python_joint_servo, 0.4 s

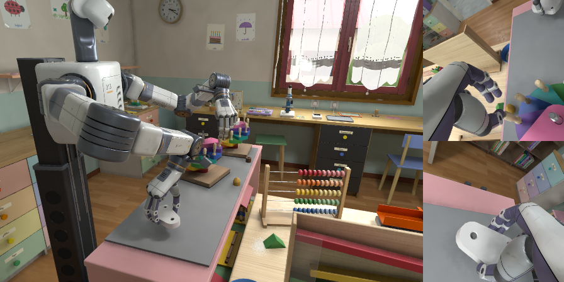R joints 87 49 -112 117 92 -104 -156, 358 -279 867, 0 0 -100, -69 -72 0, 52, tips 15 12 124, 24 77 125, 6 80 125, -9 40 59, -21 39 54. L joints 59 33 -46 103 80 -84 -19, 523 75 1015, 1 0 -100, -25 97 -1, 18, tips 15 -32 123, 24 -65 125, 6 -65 125, -10 -40 66, -21 -39 59. Torso joints 696. Base. Camera 513 -939 1322, -3 95 -32, 100 3 1
right.servo_j([1.516, 0.853, -1.949, 2.046, 1.602, -1.809, -2.722])
right.gripper.move(0.052)
right.move_thumb(0.015, 0.012, 0.124)
right.move_index(0.024, 0.077, 0.125)
right.move_middle(0.006, 0.080, 0.125)
right.move_ring(-0.009, 0.040, 0.059)
right.move_little(-0.021, 0.039, 0.054)
left.servo_j([1.034, 0.574, -0.795, 1.791, 1.403, -1.464, -0.334])
left.gripper.move(0.018)
left.move_thumb(0.015, -0.032, 0.123)
left.move_index(0.024, -0.065, 0.125)
left.move_middle(0.006, -0.065, 0.125)
left.move_ring(-0.010, -0.040, 0.066)
left.move_little(-0.021, -0.039, 0.059)
torso.move(0.696)
base.move(0.000, 0.000, 0.000)

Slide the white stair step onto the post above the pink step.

right.servo_j([1.671, 0.699, -1.899, 1.962, 1.932, -1.809, -2.494])
right.gripper.move(0.037)
right.move_thumb(0.016, 0.033, 0.121)
right.move_index(0.023, 0.067, 0.124)
right.move_middle(0.006, 0.069, 0.123)
right.move_ring(-0.010, 0.040, 0.057)
right.move_little(-0.021, 0.040, 0.052)
left.servo_j([0.999, 0.578, -0.809, 1.774, 1.388, -1.434, -0.366])
left.gripper.move(0.025)
left.move_thumb(0.015, -0.024, 0.125)
